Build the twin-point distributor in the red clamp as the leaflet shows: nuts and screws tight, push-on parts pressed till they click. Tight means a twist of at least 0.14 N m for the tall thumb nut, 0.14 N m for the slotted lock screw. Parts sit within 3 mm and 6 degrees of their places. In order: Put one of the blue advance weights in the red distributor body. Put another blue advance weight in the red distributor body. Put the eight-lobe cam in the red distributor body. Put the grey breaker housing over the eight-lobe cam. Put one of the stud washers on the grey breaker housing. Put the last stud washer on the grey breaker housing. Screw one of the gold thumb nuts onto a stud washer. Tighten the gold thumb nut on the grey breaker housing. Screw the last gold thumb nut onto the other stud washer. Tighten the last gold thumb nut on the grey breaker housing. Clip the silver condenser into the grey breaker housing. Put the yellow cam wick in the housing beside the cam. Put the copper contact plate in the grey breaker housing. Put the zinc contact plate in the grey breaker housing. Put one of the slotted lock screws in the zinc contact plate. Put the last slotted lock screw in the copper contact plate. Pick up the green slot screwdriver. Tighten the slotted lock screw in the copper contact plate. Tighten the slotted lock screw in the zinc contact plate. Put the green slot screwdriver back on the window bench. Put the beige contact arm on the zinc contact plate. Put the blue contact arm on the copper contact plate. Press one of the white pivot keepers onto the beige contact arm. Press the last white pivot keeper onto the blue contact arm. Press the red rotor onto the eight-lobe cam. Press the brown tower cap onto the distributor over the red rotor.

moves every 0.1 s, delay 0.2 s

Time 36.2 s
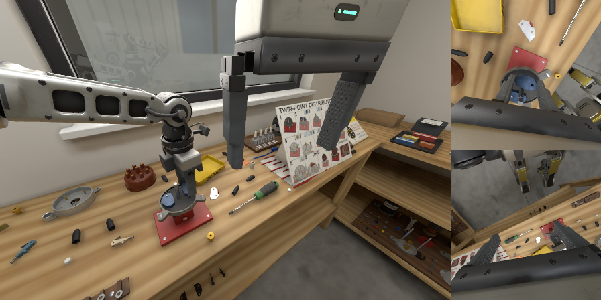C531 R515523285500600500405500470110e586483286 L473577325501600501565500424044e422503276 E482531

hold
hold
L500504500
L500508500
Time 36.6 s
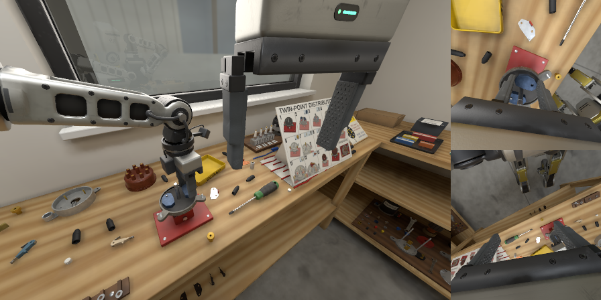C531 R515523285500600500405500470110e586483286 L473578325501600501565500424044e422504276 E482531

L500507500
L500503500500500500510
L500500500500500500507
hold
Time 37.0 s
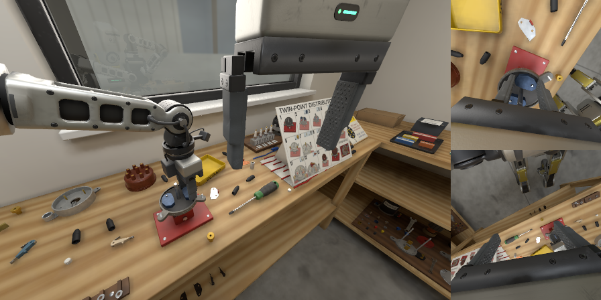C531 R515523285500600500405500470110e586483286 L473580325501600501565500424044e422505276 E482531

hold
L499498500
L498485499
L496470498500500500487
L490458494
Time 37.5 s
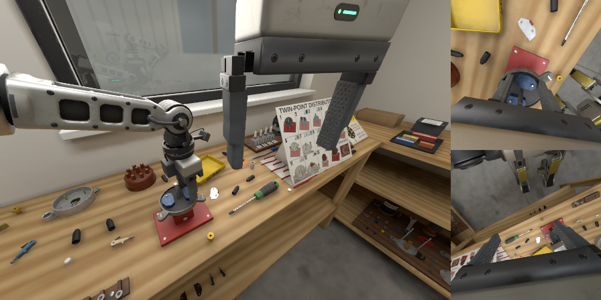C531 R515523285500600500405500470110e586483286 L473580325501600501565500424051e422505276 E482531

L483456490500499500500
L471466483500498500500e476481476
L461481477e468486472
L456496474499499500500
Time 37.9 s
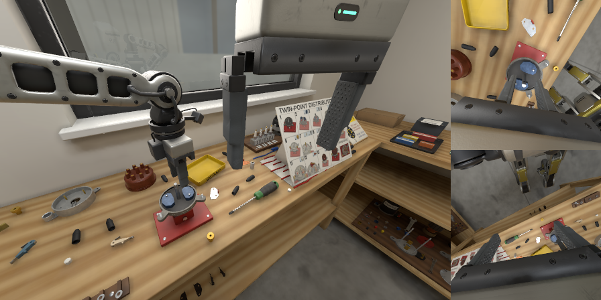C531 R515523285500600500405500470110e586483286 L468564322501600501565500424038e418498271 E482531

L455505474499498500500
L455511474
L455513474
L455515474500499501500e468508467
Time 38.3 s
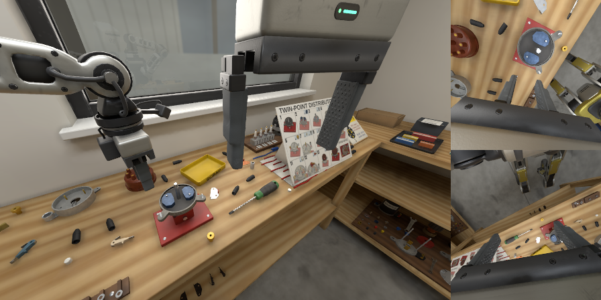C531 R515523285500600500405500470110e586483286 L451560312501600501567500426038e403495259 E482531

L456515474499498501500
L456514474499498500500
L456514474
L456514474500499500500
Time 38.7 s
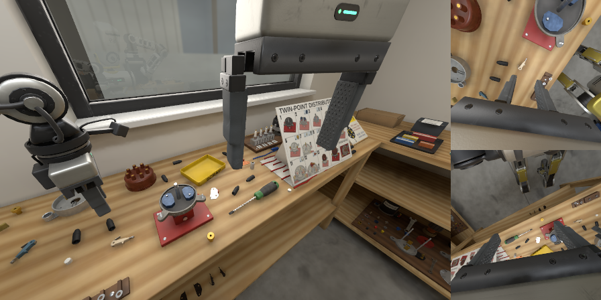C531 R515523285500600500405500470110e586483286 L432567301500600501569500427038e388499244 E482531

L456514474e476529460
L455514474500498501500e480531460
L455515474e484534461
L456515474499499501500
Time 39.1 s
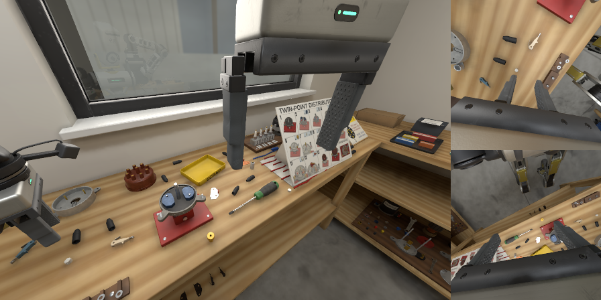C531 R515523285500600500405500470110e586483286 L413572290501600501570500428038e377509228 E482531

L456515473499499500500
L456514474
L456514474500498501500
L456514475
